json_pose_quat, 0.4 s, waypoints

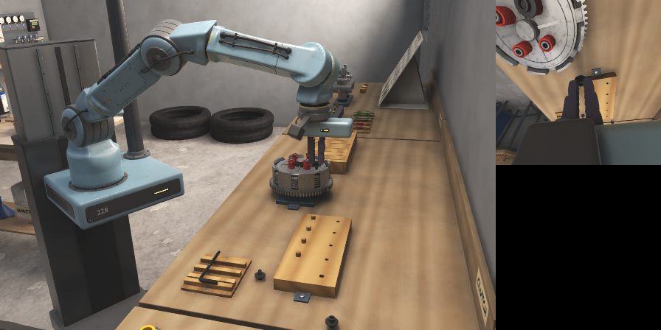R 675 254 121, 0 1 -100, 84 53 0, 8. Base. Camera 1305 -438 460, -73 59 -35, 64 77 -5
{"arm": {"position": [0.675, 0.254, 0.121], "rotation": [0.001, -0.482, -0.876, -0.003], "gripper": 0.008}, "base": [0.000, 0.000, 0.000]}

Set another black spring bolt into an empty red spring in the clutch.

{"arm": {"position": [0.615, 0.260, 0.135], "rotation": [0.000, -0.078, -0.997, -0.003], "gripper": 0.000}}
